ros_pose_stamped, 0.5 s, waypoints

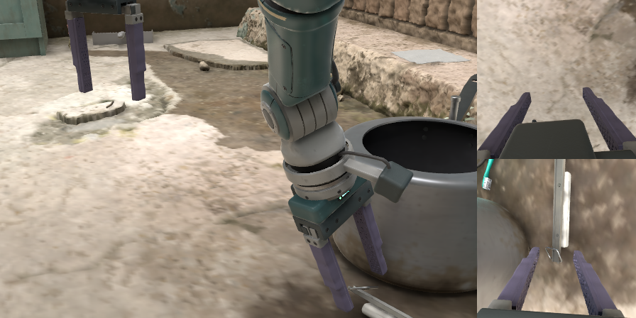R 206 -385 47, 23 -27 -94, -88 35 -32, 52. L 242 -21 220, 0 0 -100, 0 -100 0, 80. Camera -283 -490 402, 81 43 -39, 46 -89 -1
right_pose: {position: {x: 0.2056, y: -0.3847, z: 0.0467}, orientation: {x: -0.542, y: 0.821, z: -0.177, w: 0.023}}
right_gripper: {position: 0.0521}
left_pose: {position: {x: 0.2418, y: -0.0214, z: 0.2198}, orientation: {x: -1.000, y: 0.000, z: 0.000, w: 0.000}}
left_gripper: {position: 0.0800}

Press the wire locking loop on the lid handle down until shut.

right_pose: {position: {x: 0.2073, y: -0.3947, z: 0.0293}, orientation: {x: -0.543, y: 0.821, z: -0.177, w: 0.022}}
left_pose: {position: {x: 0.2406, y: -0.0217, z: 0.2197}, orientation: {x: -1.000, y: 0.000, z: 0.000, w: 0.000}}
